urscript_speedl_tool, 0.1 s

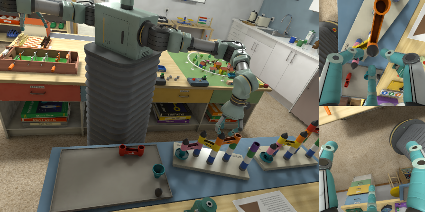R -709 409 1275, 0 100 0, 86 0 -51, 142, tips 0 -82 147, 71 41 147, -71 41 147. L 388 539 693, 0 100 0, 85 0 -52, 39, tips 0 28 146, 24 -13 146, -24 -13 146. Base. Camera 777, 10 55 83, 98 -17 0

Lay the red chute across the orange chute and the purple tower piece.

speedl(in_tool([0.000, 0.000, 0.000, 0.00, 0.00, 0.00]), a=5) # right
rq_move(0) # right
set_thumb([0.000, 0.000, 0.000]) # right
set_index([0.000, 0.000, 0.000]) # right
set_middle([0.000, 0.000, 0.000]) # right
speedl(in_tool([-0.098, -0.152, -0.098, 0.00, 0.00, 0.48]), a=5) # left
rq_move(177) # left
set_thumb([0.000, 0.010, 0.007]) # left
set_index([0.010, -0.002, 0.002]) # left
set_middle([0.000, 0.000, 0.000]) # left
set_base([0.000, 0.000, 0.00])
